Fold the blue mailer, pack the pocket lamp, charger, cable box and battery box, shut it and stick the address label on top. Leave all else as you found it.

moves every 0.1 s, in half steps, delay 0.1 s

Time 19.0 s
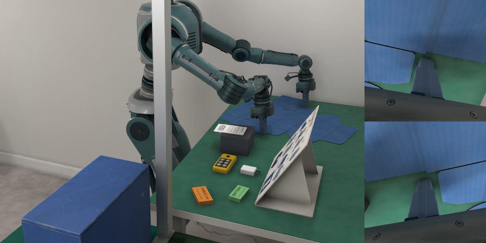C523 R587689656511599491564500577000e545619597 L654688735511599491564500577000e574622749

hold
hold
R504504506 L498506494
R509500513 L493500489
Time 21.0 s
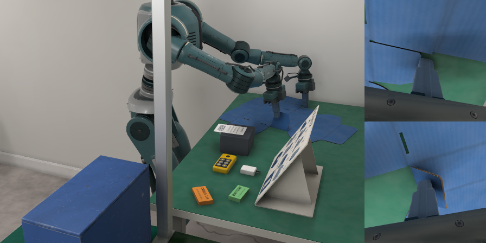C523 R606679679519598502564485575000e554616615 L653688733511599491564500577000e573624749

R513542515507500493500
R507536507
R502520502 L498500498
L496498496
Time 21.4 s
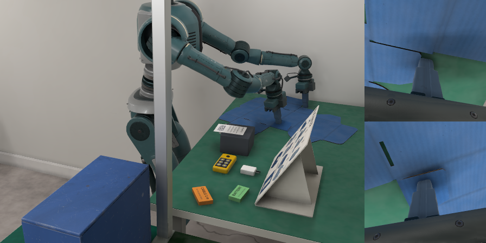C523 R608687682523597507563480575000e552621618 L653688733511599491564500577000e573624749

L496494494
L496486494
L493474493
L491466489
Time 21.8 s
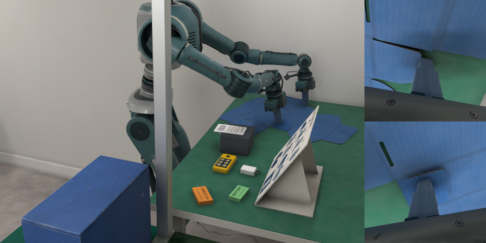C523 R608687682523597507563479575000e552621618 L652685733511599492564499577000e572625750

L484460481
L480458476
L473462468
L469472460
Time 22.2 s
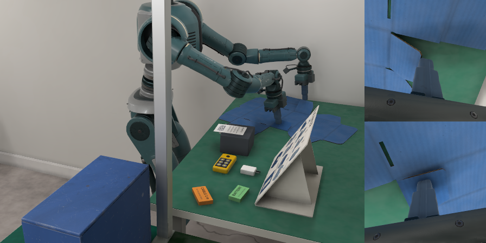C523 R608687682524597507563479575000e552621618 L650676730511599492564499577000e571627752

L456492445493500507500
L444512432485500511500
R500506498 L449524438483500513500
L456532449483500513500
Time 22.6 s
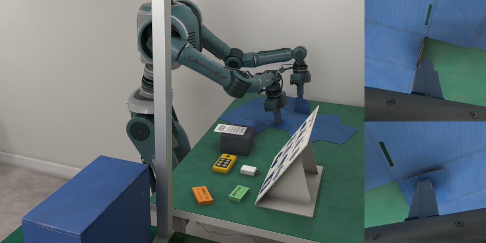C523 R608687682524597507563479575000e552621618 L640674718507599485564507577000e567633751

L467542461485500513500
L478546474489500511500
L489542485493500507500
L495536492
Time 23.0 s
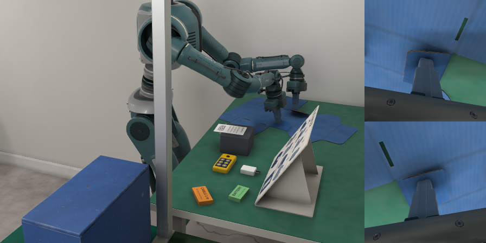C523 R608687682524597507563479575000e552621618 L633683710498597476563520575000e563637747

L498522498
hold
hold
R510506497500494500500 L502508504502494500500
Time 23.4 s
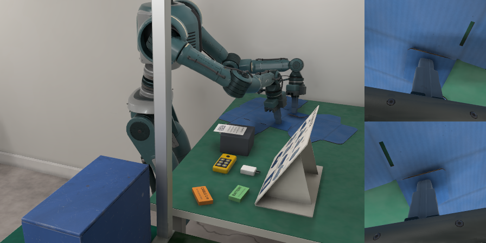C523 R608687682524597507563479575000e552621618 L633686710498597475563521575000e563638747

R522506496500488500500 L506508506500488500500
R535506491498482500500 L511508507500482502500
R543508489498480498500 L513508509500480502500
R547508486500478498500 L515508509500476500500
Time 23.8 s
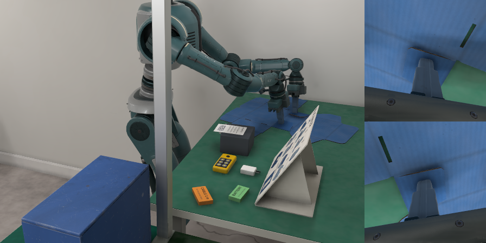C523 R612687681522597509555480581000e553620619 L634686710500597475555521581000e562638747

R545506484500476498500 L513508509502474500500
R541506489498476498500 L511508509502476500500
R537506491498478498500 L509508509500478502500
R532506493500480500500 L507508509500480502500
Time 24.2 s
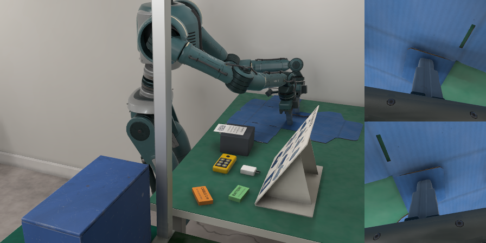C523 R621687679521597513541479589000e554618623 L637686711505597475540521589000e562639746

R524506494500484500500 L505508508502484500500
R514506497
R508506497
hold
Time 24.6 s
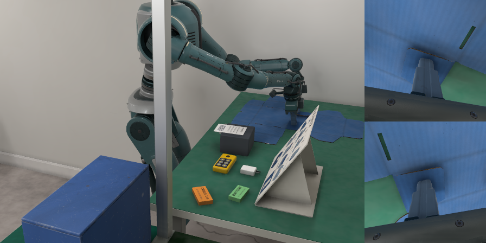C523 R624687678519597515532479592000e555617626 L638686712508597475532521592000e561639746

hold
R495478490494508500500e505484482 L505478510506506500500
R482450481490514503500e509470465 L510450521512512499500
R467440463485510507500 L517438543520512496500
R453450444481506514500 L517448567524506498500
